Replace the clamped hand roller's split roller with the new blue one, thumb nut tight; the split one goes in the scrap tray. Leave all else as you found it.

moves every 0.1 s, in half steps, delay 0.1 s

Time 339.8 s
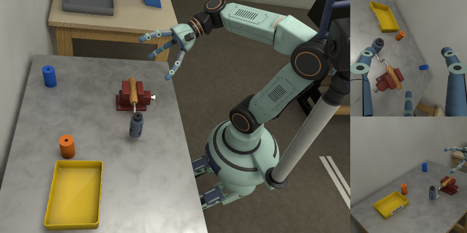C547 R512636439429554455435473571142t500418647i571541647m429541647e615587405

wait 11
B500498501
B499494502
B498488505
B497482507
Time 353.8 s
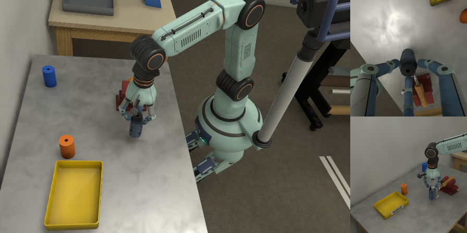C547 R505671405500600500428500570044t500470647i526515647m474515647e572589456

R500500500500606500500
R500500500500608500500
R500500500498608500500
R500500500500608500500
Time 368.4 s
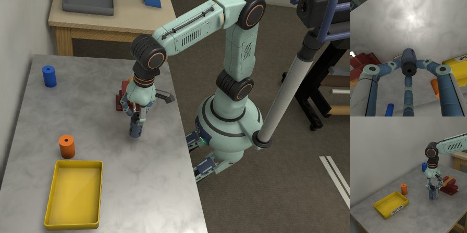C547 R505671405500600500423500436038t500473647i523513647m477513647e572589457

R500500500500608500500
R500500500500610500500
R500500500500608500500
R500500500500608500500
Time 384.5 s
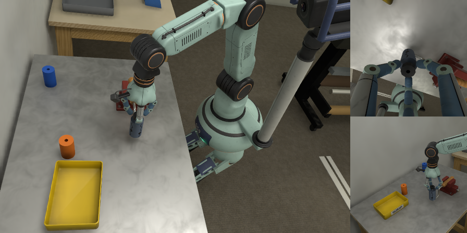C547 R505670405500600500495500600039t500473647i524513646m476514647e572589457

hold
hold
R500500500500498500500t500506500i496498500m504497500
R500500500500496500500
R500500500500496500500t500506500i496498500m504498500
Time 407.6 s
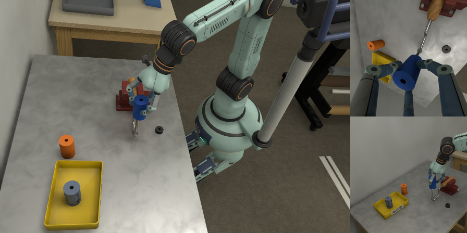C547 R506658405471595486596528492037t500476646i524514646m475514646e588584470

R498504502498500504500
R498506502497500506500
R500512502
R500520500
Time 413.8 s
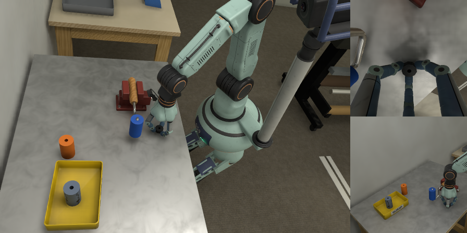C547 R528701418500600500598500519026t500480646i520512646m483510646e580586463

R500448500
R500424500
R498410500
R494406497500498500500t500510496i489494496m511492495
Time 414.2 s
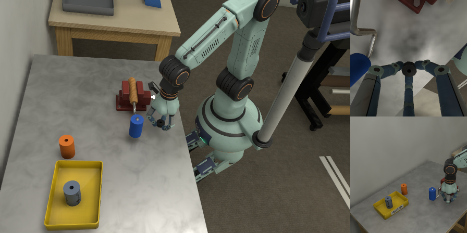C547 R528690418500600500598500518026t500480647i520512646m483510646e585584467

R483406490500494500500t500511495i488493494m512491493
R470412481500488498500m513491493
R447440468502482498500i488492494
R428470456502476500500
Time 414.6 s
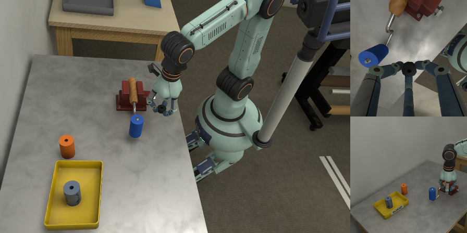C547 R524670416500600499597500523025t500480647i519512646m483510646e589584469

R425494454500474500500
R430506456500476500500
R451514471500484500500
R475518485500492502500
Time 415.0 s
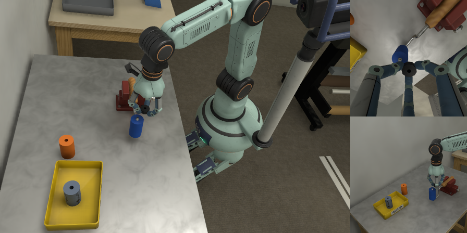C547 R509666407500600500591499540025t500480647i519511646m483510646e575587459

R492512495t500509496i490494496m511492495
R498504500t500508497i492495497m509493496
hold
hold
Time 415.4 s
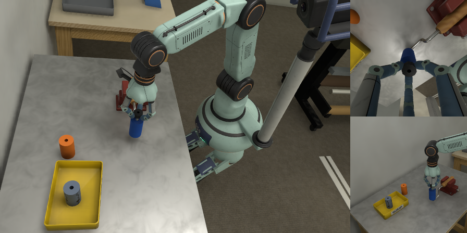C547 R505668405500600500590500544026t500480647i520512646m483510647e572589457

R502502496m509493495
R503504494
R500506496
R500508498
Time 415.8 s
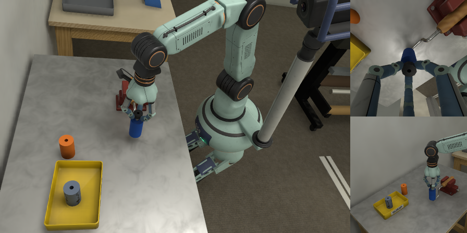C547 R506669404500600500590500544026t500480647i520512646m483510646e572589457

R500508500
R500506500
R500504500498506500500
R500504500500518500500
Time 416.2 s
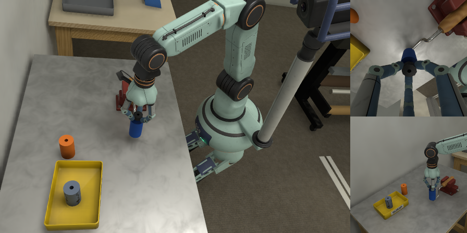C547 R506670404500600500590500544026t500480647i520512646m483510646e572589456

R498502500500554498500t500509496i490494496m510492495
R496502500500590498500t500510496i489493495m511492494
R496504502500604500500t500511495i487493494m512491493
R496502502500608500500i487492494
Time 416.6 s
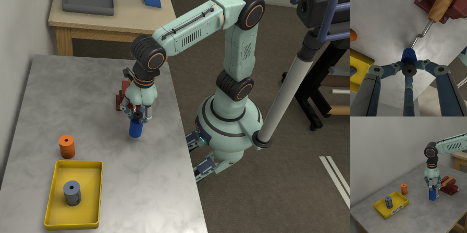C547 R505670404500600500600500506026t500480646i520511646m483510646e572589456

R496502502500612500500m512490493
R496502502500612500500
R498502504498610500500
R498502504498608498500
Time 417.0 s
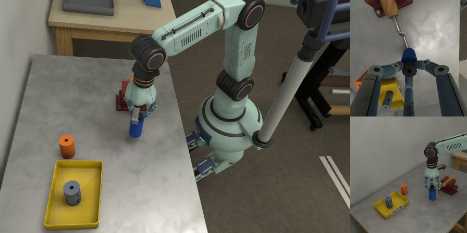C547 R505670404500600500572501430025t500481646i520511646m484510646e572589456

R498502504500608498500
R498502504500608500500
R500502504500608500500
R500502504500608498500
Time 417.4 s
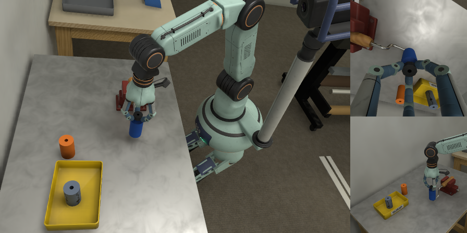C547 R505671405500600500496500400025t500481646i520511646m484510646e572589456

R500502504500610498500
R502502504500608500500
R502502504500608500500i486494494m511490494
R502502502500608500500
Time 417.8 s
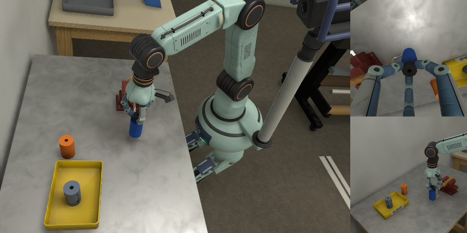C547 R505671405500600500424500435025t500481646i521511646m484510646e572589457

R502502502500608500500
R502502502500608500500
R502502500500610500500
R502502500500610500500
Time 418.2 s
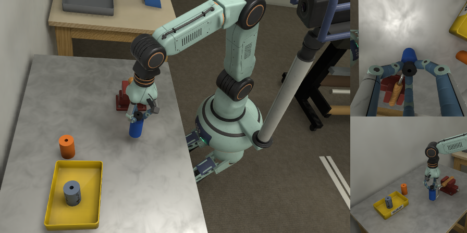C547 R506671405500600500401500511025t500480646i521511646m484510646e572589457

R502502500500608500500
R502502500500610500500
R502502498498608500500
R500502498498608500500
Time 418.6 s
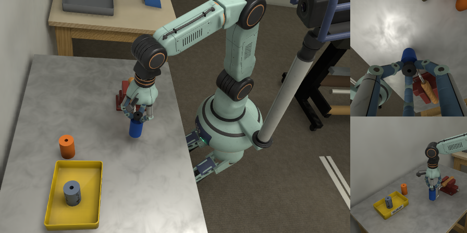C547 R506671405500600500442500582025t500480646i520511646m484510646e573589457

R500502498500610498500
R500502498500608498500
R498502498500610500500
R498502498500600500500
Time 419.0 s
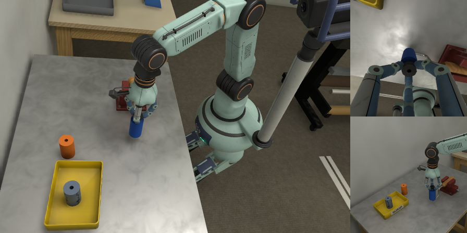C547 R506671404500600500522500598025t500480646i520511646m484509646e572589457

R498502498500562500500
R500502500500520500500
hold
hold
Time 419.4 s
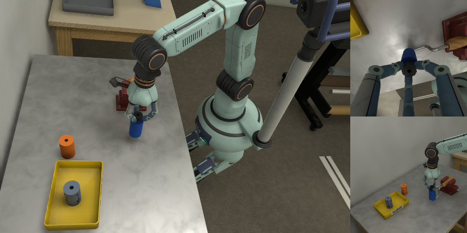C547 R506671404500600500564500577025t500480646i520511646m483509646e572589457

R500502500500498500500t500508497i490495496m508492495
R500502500500494500500t500503499i497498499m503497499
R500502500500490500500t500499500i501500500m499501500
R500502500500480500500t500497500i503502500m498502500
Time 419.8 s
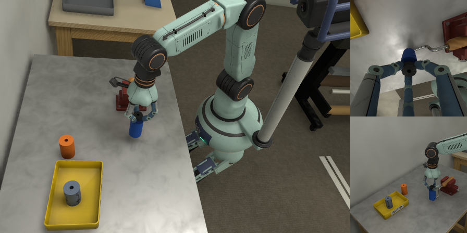C547 R506671404500600500563500578027t500479647i520511646m483510647e572589457

R500502500500446500500t500495500i504502500m496503500
R500502500500410500500m497502500
R500500500500394500500
R498500500500390500500i499500500m497501500
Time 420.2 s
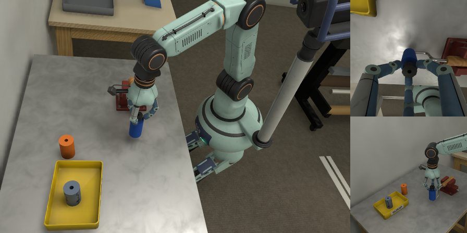C547 R506671404500600500518500598035t500474647i524514646m479512647e572589457

R498500500500392500500t500499500i499500500
R500500500500394502500m498501500
R500498502500390502500
R500498502500390500500
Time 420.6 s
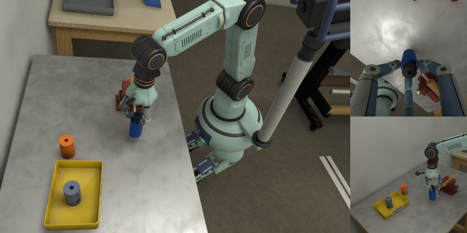C547 R506671404500600500440500580037t500473647i523514646m477513647e572589456

R500500500500392500500
R500500500500394500500
R500500500500392502500
R500500500500392502500
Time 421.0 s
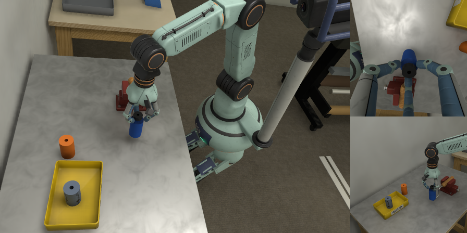C547 R506671404500600500401500510038t500473647i523514646m477513647e572589456

R500500500502392500500
R498500500502392500500
R498500500500392500500
R500500502500392500500
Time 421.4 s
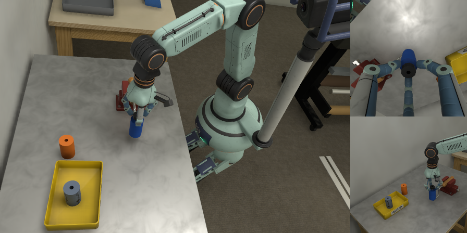C547 R506671404500600500425500434038t500473647i523514646m477513647e572589456

R500500500500392500500
R500500500500392500500
R500500500500390500500
R500498500500390502500
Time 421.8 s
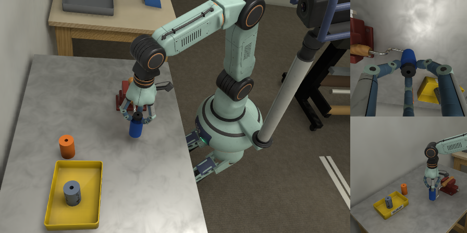C547 R506671404500600500499500400038t500473647i523514646m477513647e572589456

R500498500500394502500
R500500500500392500500
R500500500500390500500
R500500502500392502500
